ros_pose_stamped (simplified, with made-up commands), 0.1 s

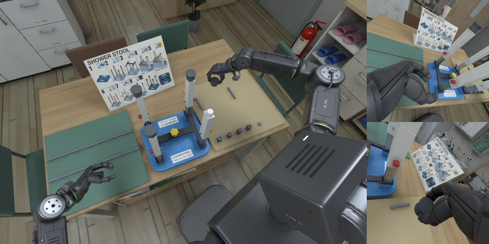R 554 -342 953, 1 1 -100, 88 47 1, 28, tips 13 18 104, 20 59 105, 6 58 105, -8 34 48, -18 35 43. L 462 275 998, -35 -83 -44, -90 17 39, 36, tips 13 -15 104, 19 -63 106, 5 -64 105, -8 -34 55, -18 -33 50. Base. Camera 182 183 1683, 35 -31 -88, -63 -77 2
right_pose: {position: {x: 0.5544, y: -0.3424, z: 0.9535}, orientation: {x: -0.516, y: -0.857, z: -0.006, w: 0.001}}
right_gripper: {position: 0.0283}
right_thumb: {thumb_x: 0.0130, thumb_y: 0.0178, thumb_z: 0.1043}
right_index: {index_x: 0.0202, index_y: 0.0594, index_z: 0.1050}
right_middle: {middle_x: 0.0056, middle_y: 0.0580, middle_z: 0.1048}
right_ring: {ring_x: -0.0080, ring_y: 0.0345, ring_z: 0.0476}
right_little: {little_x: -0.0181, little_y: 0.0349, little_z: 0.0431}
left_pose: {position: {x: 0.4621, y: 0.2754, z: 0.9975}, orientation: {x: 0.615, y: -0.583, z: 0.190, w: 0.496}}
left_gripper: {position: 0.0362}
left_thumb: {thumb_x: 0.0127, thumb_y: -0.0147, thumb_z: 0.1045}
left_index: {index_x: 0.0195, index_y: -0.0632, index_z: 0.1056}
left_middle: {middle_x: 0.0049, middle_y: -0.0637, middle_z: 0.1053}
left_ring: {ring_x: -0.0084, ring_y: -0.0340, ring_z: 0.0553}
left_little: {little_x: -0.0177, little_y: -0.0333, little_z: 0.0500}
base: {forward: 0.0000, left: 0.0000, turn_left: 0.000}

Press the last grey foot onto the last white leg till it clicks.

right_pose: {position: {x: 0.5277, y: -0.2991, z: 1.0038}, orientation: {x: -0.439, y: -0.898, z: -0.014, w: -0.004}}
right_gripper: {position: 0.0137}
right_thumb: {thumb_x: 0.0146, thumb_y: 0.0325, thumb_z: 0.1013}
right_index: {index_x: 0.0190, index_y: 0.0517, index_z: 0.1033}
right_middle: {middle_x: 0.0055, middle_y: 0.0514, middle_z: 0.1024}
right_ring: {ring_x: -0.0088, ring_y: 0.0352, ring_z: 0.0469}
right_little: {little_x: -0.0180, little_y: 0.0355, little_z: 0.0424}
left_pose: {position: {x: 0.4621, y: 0.2755, z: 0.9971}, orientation: {x: 0.615, y: -0.583, z: 0.190, w: 0.496}}
left_gripper: {position: 0.0361}
left_thumb: {thumb_x: 0.0128, thumb_y: -0.0139, thumb_z: 0.1045}
left_index: {index_x: 0.0195, index_y: -0.0631, index_z: 0.1056}
left_ring: {ring_x: -0.0084, ring_y: -0.0342, ring_z: 0.0549}
left_little: {little_x: -0.0174, little_y: -0.0333, little_z: 0.0502}
